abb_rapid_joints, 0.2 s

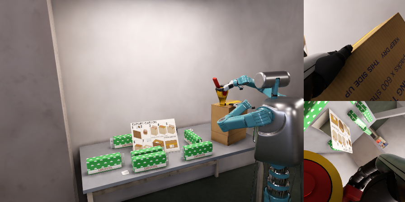R joints 116 45 -76 118 57 -61 -46, 558 -115 1310, 99 -14 -8, 10 92 -38, 16, tips 10 31 124, 24 60 125, 7 64 125. L joints 72 -8 -73 105 11 -81 64, 434 -210 1071, 34 -34 -88, -75 46 -47, 30, tips 56 -104 74, 27 -143 97, 4 -154 101. Torso joints 306. Base. Camera -392 1567 1607, 73 -66 -21, -68 -73 -5
T_ROB_R: MoveAbsJ [116.4,44.7,-75.9,118.5,57.2,-61.1,-46.5], vmax, fine, tool0;
T_ROB_R: g_MoveTo 15.7;
T_ROB_R: Set_thumb [10.0,31.0,123.9];
T_ROB_R: Set_index [23.6,59.9,125.3];
T_ROB_R: Set_middle [7.3,63.5,125.4];
T_ROB_L: MoveAbsJ [71.8,-7.6,-73.2,105.0,10.9,-81.3,64.3], vmax, fine, tool0;
T_ROB_L: g_MoveTo 29.7;
T_ROB_L: Set_thumb [55.6,-103.8,74.1];
T_ROB_L: Set_index [26.7,-143.2,97.5];
T_ROB_L: Set_middle [4.4,-153.7,101.2];
Set_torso [305.5];
Set_base [0.0,0.0,0.0];

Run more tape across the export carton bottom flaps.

T_ROB_R: MoveAbsJ [116.2,42.3,-76.1,117.8,55.2,-61.7,-44.8], vmax, fine, tool0;
T_ROB_R: g_MoveTo 1.2;
T_ROB_R: Set_thumb [16.0,55.0,116.0];
T_ROB_R: Set_index [21.2,46.7,119.7];
T_ROB_R: Set_middle [6.5,51.8,120.3];
T_ROB_L: MoveAbsJ [71.8,-7.9,-72.8,103.9,13.0,-81.8,63.7], vmax, fine, tool0;
T_ROB_L: g_MoveTo 14.9;
T_ROB_L: Set_thumb [55.7,-103.7,74.1];
T_ROB_L: Set_index [25.7,-140.1,100.6];
T_ROB_L: Set_middle [4.4,-141.7,112.2];
Set_base [0.2,-0.3,0.0];
